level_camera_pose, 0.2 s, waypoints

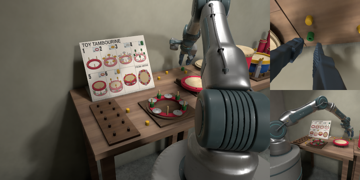R 288 431 1157, 0 85 53, -100 -5 8, 27. Camera 491, -1 48 88, 100 1 0
R572608539500585553400495508027

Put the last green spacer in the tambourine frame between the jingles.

R573611545500584555400495507027
